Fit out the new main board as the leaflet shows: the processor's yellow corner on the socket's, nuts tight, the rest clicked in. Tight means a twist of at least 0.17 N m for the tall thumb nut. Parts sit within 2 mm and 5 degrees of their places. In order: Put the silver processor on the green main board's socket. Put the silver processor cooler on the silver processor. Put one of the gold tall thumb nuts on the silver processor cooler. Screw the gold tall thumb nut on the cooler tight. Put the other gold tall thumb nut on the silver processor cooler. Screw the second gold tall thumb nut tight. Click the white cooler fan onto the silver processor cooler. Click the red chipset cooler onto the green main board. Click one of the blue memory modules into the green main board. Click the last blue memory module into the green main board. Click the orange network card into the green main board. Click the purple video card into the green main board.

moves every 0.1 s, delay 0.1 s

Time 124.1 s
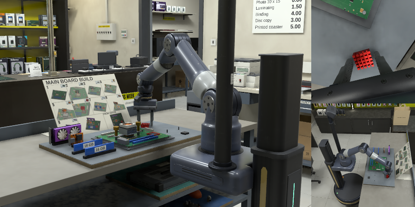C509 R488605728500600501401500514052e524505664

R500499499
hold
hold
hold
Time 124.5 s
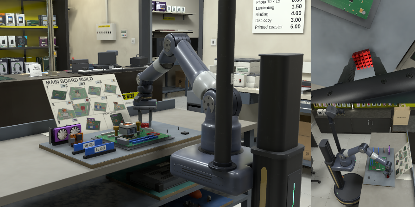C509 R488605728500600501401500513037e524505664

hold
hold
R501499500500500500490
hold
hold
R501499499
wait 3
R500493499
R501487498500501500500
R503480489500505500500
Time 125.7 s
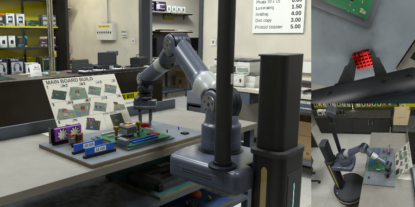C509 R488604728500600500401500514037e525504663

R505477477500510500500
R507480464500513500500
R508486456500515500500
R509491453500515500500
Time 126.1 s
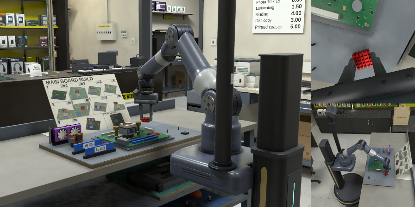C509 R490596719500600501404500526037e527494656

R510493453499515500500
R510493452499515500500
R510493452500515500500
R509494452500515500500
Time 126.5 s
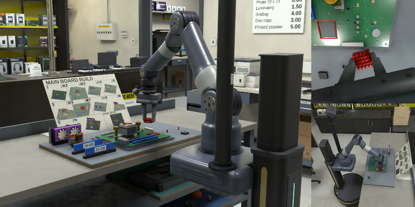C509 R494593698500600501412500548037e531482643

R509497453499515500500
R508505461499513500500
R507513470499511500500
R504515484500507500500
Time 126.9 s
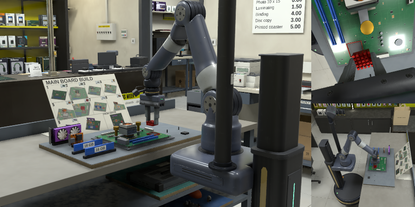C509 R498592678500600501425499566037e535475631

R502513495
R501507499
hold
hold
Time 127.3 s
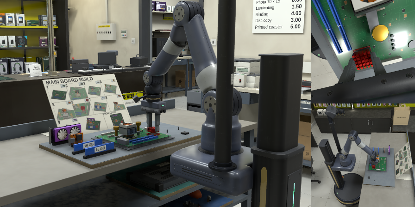C509 R499598674500600501429500571037e533475632

hold
R500501501
R500503501500499500500
R500505501
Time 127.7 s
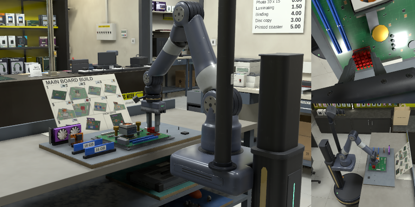C509 R499598674500600501429500570037e533476632

R500505500
R501505500
R501505500
R501505500
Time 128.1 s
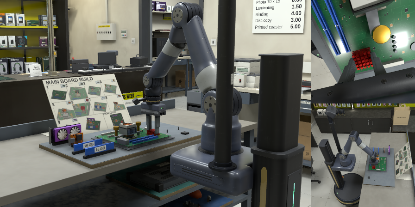C509 R499601674500600501428500570037e532477633

R501507500
R501509500
R501512499
R501514499
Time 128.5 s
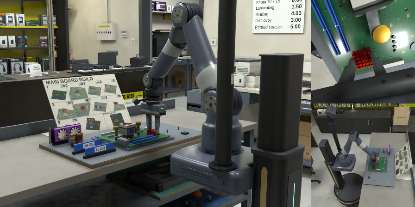C509 R499601674500600501429499570037e532477634

R501516500
R501518500
R500500501
hold
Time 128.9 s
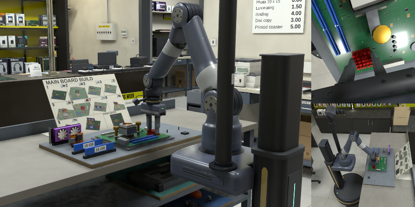C509 R499601674500600501429499570037e532477634

hold
hold
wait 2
R500499500
R500498500
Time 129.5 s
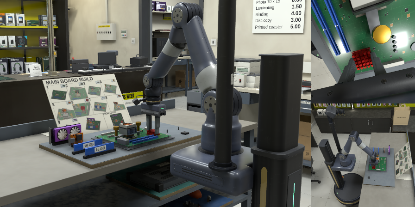C509 R499601674500600501429499570037e532477634

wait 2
R500499500499500500510
R501500500
R501500500
R501499500500500500500
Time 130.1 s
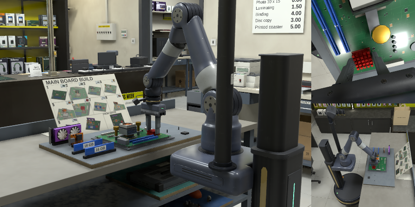C509 R499601675500600500429500570047e532477634

R501498500
R501497500
R500493499
R500486499
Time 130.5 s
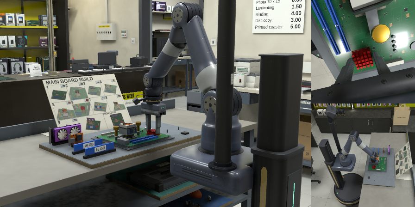C509 R499600675500600500429500570047e532477633

R501474500
R499463499500500500473
R491460493
R482464486
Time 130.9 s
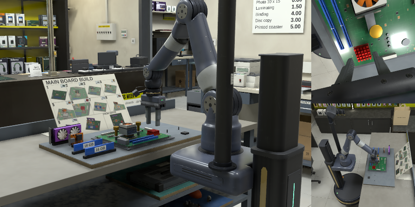C509 R498589674500600500429499570042e537472627

R472476478
R465490471
R462499469
R462503469
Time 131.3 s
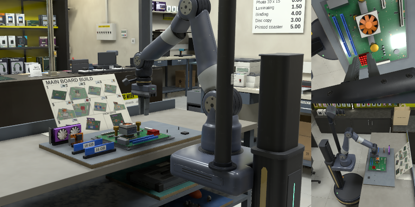C509 R487579665500600501429500570020e537470620

R461504468
R461504468
R461505468499501500500
R461505469
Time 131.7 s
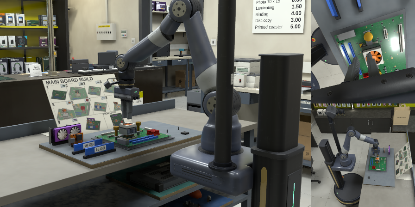C509 R469580651500600501429500570020e528472617

R461505469
R461505468500500501500
R462505468
R463507470
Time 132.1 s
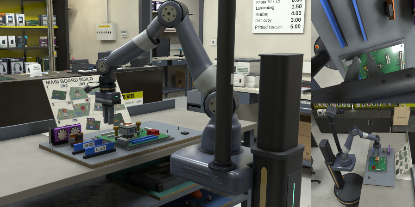C509 R452583637500600500429500571020e517477613

R467513473
R474518478
R485517488
R495514496500501501500
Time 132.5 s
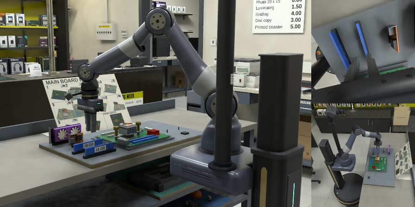C509 R437588625500600500429500571020e506484610

R501508500
R502502500
hold
hold
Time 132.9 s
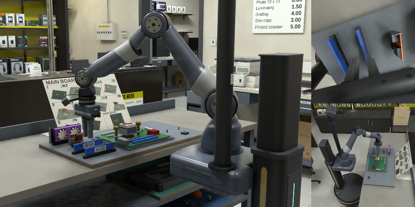C509 R436592624500600500430500571020e503486610

R501501503500499500500
R501504505
R501506504
R501505503
R501503502
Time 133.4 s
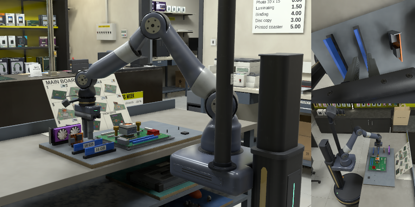C509 R435594625500600500429500571020e502487611

R501500501500499500500
hold
R501499500500500500500
R502500500
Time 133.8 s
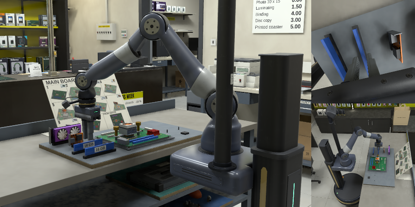C509 R435595626500600500429500570020e502487611

R502506500
R502512500
R501515500
R501513500
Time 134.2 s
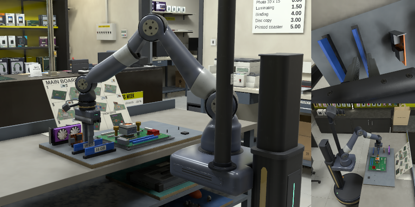C509 R435600626500600500429500570020e500489611

R501507500
R502502500
R502500500
R501499500500500500480
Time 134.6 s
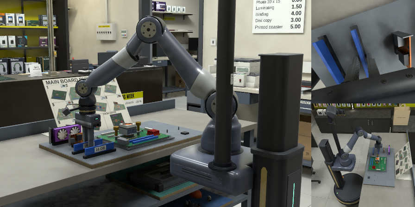C509 R436602625500600500429500570020e499490611

hold
hold
hold
hold
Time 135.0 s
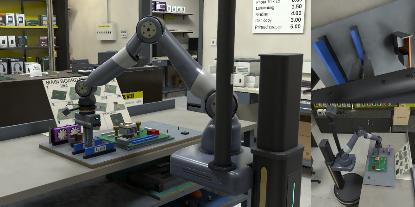C509 R435602625500600500429500570006e499490611

hold
R502492500
R502483500
R502469500
R503458502
R514456507
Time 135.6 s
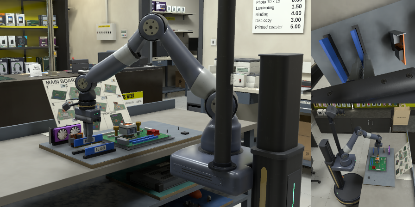C509 R436595625500600500429500570006e502487611

R527462514
R539473520
R545486523
R547494524
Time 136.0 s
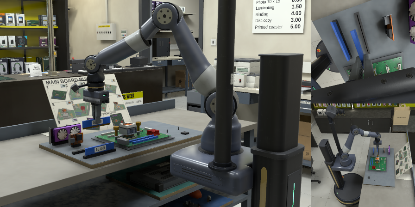C509 R446579631500600500429500570006e516477611

R548498525
R549501526
R549503526
R548508525
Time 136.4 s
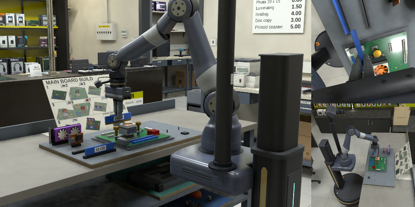C509 R467578642500600500429500570006e529471613

R544514523
R533525517
R520533510
R509529504
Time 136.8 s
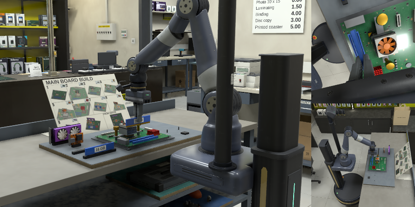C509 R485585652500600500429500570006e535470616

R503520501
R501510500
hold
hold
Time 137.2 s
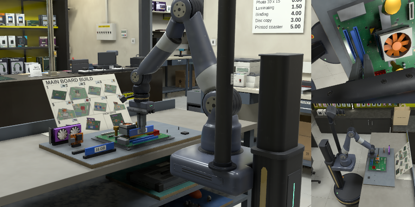C509 R487595653501600500429500570006e531472620

hold
R500502500
R500504500500500501500
R500505500
R501505500
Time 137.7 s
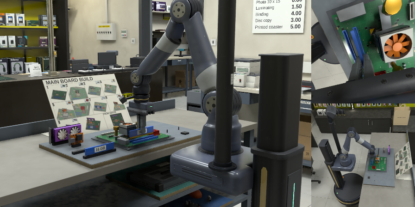C509 R487595653500600500429500570006e530473621

R501505500
R501505500
R501506500
R501508500
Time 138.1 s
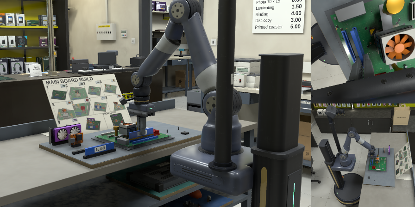C509 R487597653500600501429499570006e529473621

R501510500
R501511500
R501513500
R501515500
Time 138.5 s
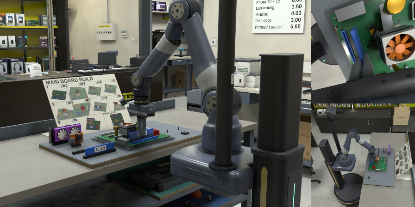C509 R487598653499600501429499570006e529473622

R501516500
R501515500
R501518500
R500500501
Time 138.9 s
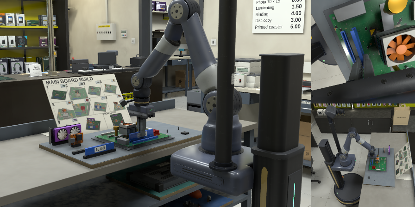C509 R487599653499600501429499570006e528474622

R500500500
hold
hold
hold
hold
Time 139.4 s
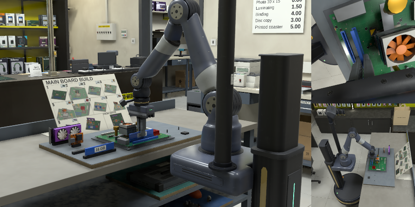C509 R487599653500600500429500570006e528474622

R501499500
R501498500
hold
hold
R501499500500500500510
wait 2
